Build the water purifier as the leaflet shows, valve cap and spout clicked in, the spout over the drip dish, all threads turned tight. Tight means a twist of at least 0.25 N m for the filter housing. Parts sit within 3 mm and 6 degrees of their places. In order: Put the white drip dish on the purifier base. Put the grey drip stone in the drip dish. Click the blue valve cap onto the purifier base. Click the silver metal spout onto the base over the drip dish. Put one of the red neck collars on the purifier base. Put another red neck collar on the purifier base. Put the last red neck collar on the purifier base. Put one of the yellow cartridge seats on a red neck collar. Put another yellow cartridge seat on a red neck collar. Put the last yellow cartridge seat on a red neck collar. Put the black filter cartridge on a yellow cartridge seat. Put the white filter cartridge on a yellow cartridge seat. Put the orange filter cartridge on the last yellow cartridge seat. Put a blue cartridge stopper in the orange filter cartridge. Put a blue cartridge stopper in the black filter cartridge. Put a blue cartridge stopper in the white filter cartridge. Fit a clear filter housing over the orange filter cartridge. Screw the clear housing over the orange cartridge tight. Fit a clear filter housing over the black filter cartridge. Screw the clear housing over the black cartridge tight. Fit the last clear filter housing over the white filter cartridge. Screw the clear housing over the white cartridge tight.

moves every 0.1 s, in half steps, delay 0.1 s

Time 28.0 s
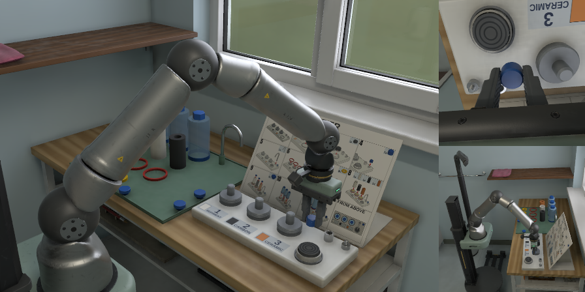C525 R564669501499600500427500568026e488562477

R590508483
R570514486
R543518492501500497500
R522518497
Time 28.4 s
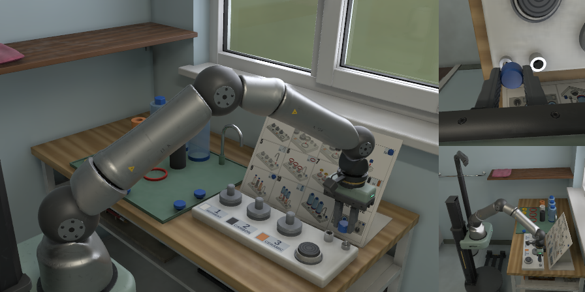C525 R582671498500600500427500568026e502576477

R509510499
hold
hold
R498500501
R498502501
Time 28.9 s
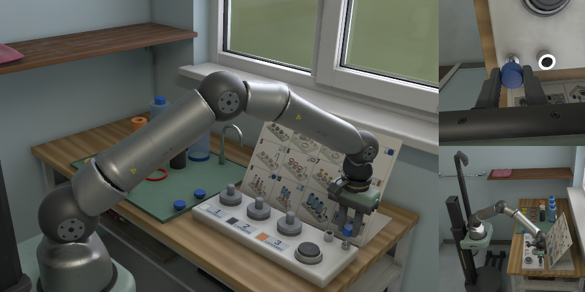C525 R583673497500600500427500568026e503578477

R500512500
R500522500
R500530500
R500532500
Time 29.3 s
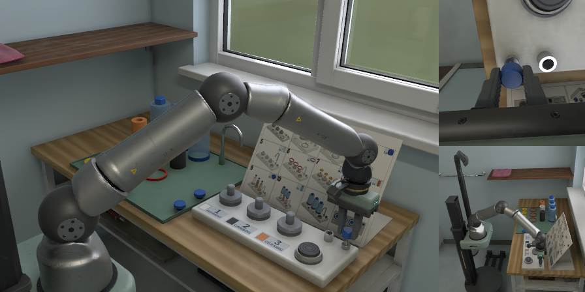C525 R583675497500600500427500568026e503579477

R500528500
R500522500
R500520500
R500528500
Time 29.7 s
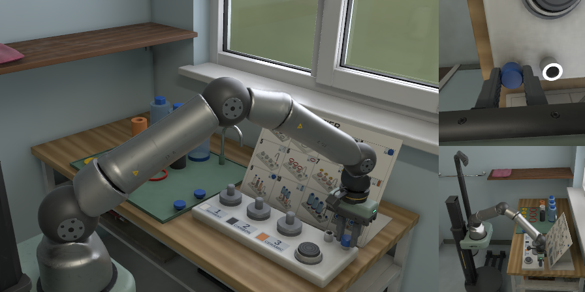C525 R583680497501600500427500568026e505581477

R500534500501500502500
R500536500
R500538500
hold
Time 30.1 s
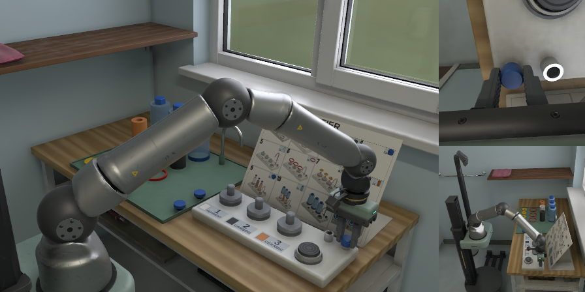C525 R583681498501600501427500568027e505581477

hold
R498520501
R498508501
R500502500
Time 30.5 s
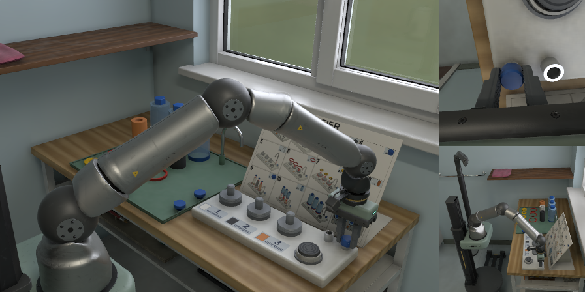C525 R583681498501600501427500569026e505581477

R500498500
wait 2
R500498500500500500514
hold
R500500500
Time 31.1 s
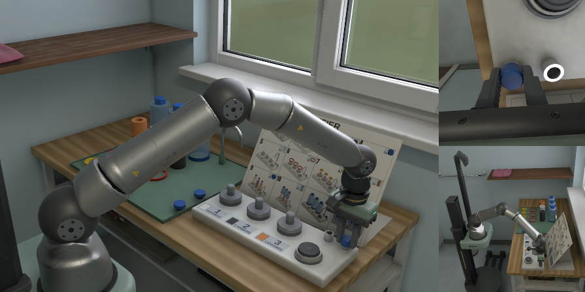C525 R583681498501600501427500568028e505581477

hold
hold
hold
R500496500
R500486500e499486503
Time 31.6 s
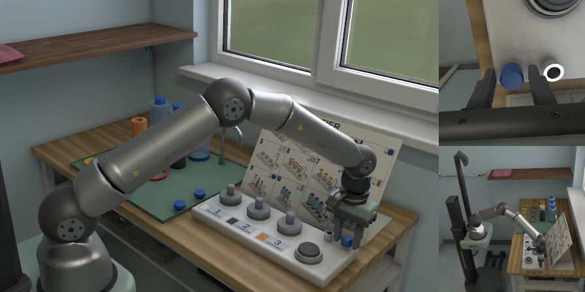C525 R583681498500600501427500568040e505581477

R500470500e499470503
R498458501e498460501
R500452500e497458499
R500456500e500460500
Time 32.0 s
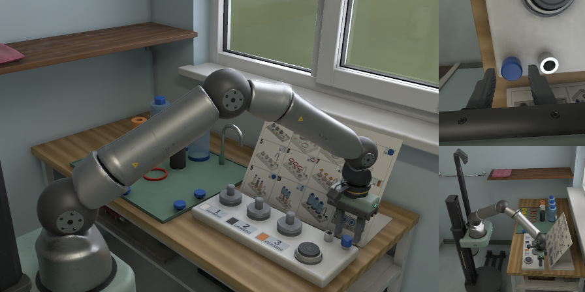C525 R583675498501600501427500568040e505575477

R500462500e502462499
R497464499e502462499
R499464498e501464502
R500464500e501464502
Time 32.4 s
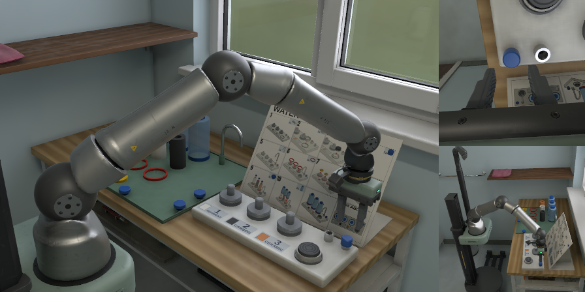C525 R583664497500600501427500568040e504564477

R501464502e503464501
R500464500e503462501
R500472500e503466501
R500486500e503480501
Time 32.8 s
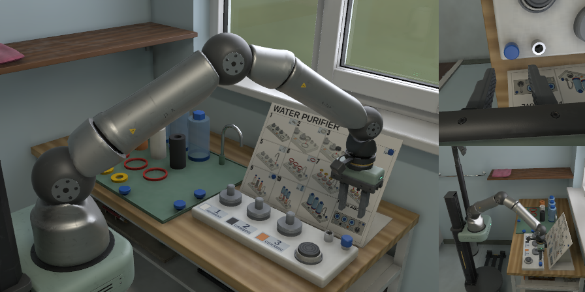C525 R583656498500600501427500568040e505556477

Re503494501
hold
hold
R492494510500498500500
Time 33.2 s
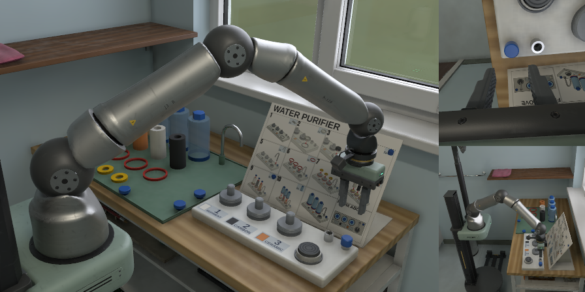C525 R583656498500600501427500568040e505555477

R481488522500490500500
R464482544500470500500
R450476558500450500500
R443472570500438500500
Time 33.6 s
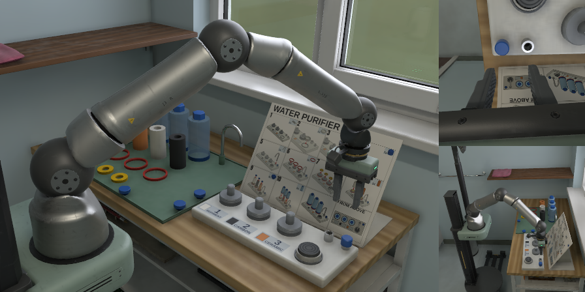C525 R578653504500600501417500556040e501550479

R440470572500430500497
R438470576500428500500
R438468576502428499500
R438470576502428499500
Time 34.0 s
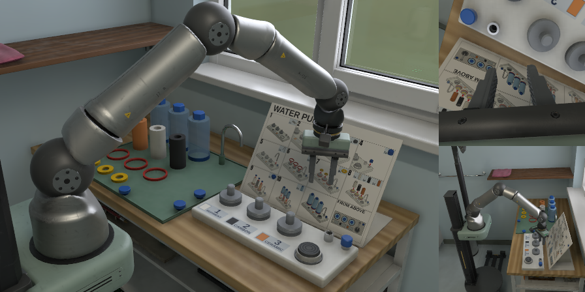C525 R566647519500600501401500512037e495544481

R437472574500428500500
R438476576500428500500
R439480573501430502500
R446488566501442502500
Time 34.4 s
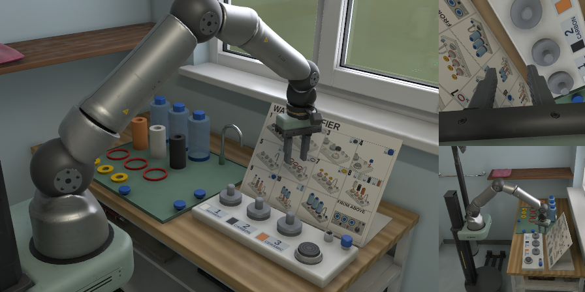C525 R550640537500600502413501451037e489539484

R455498555501458502500
R470508535500476500500
R487514516500490500500
R496512505
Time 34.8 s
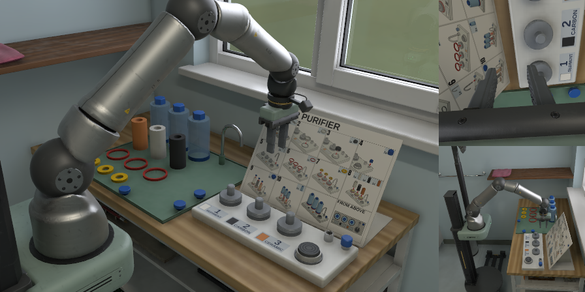C525 R541640547499600502430500429037e488540487

hold
hold
R500498500
hold
hold
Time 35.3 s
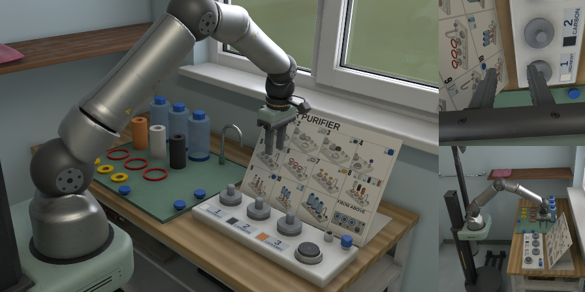C525 R541641548499600502430500429037e488540487

B500504500
B500514500
B501529500
B501542500
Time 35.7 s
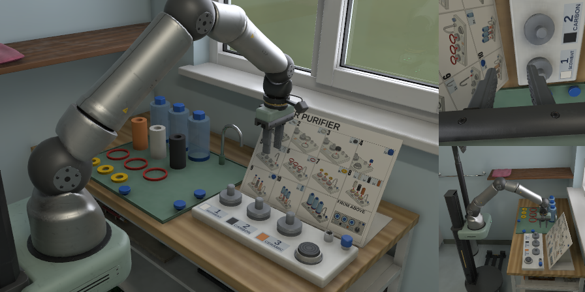C525 R537641552498600502430500429037e484540492

B500552500
B500556500
B500556500
B500551500
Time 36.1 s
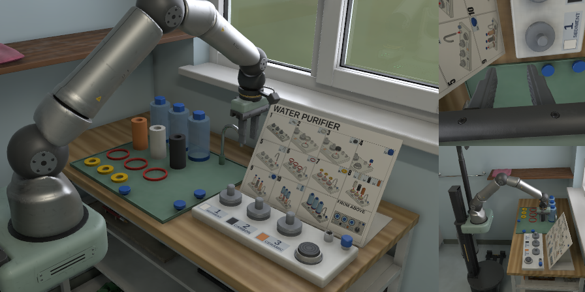C525 R521641567499600502430500429037e471540504

B501543500
B501531501
B500516500
hold
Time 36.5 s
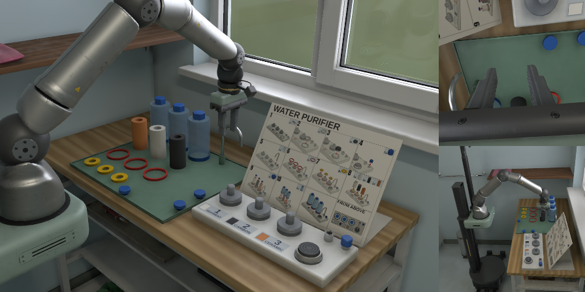C525 R509641580499600502430500429037e457540518

hold
hold
hold
hold
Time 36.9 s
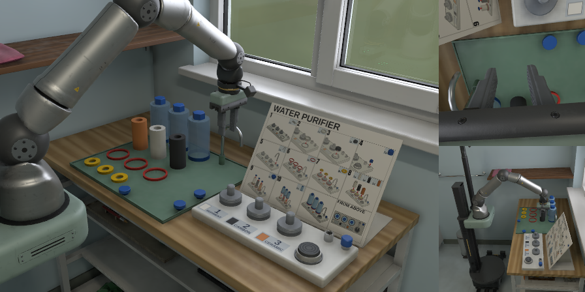C525 R509641579499600502430500429037e456540518

hold
R499498513
R499496530
R498492557
R496490580
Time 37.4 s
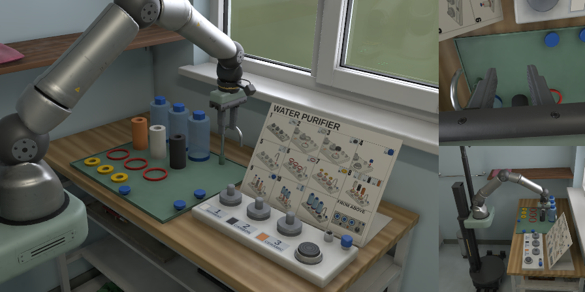C525 R509641582499600502430500429037e456541520

R495488593
R494488598
R495490600
R496496597
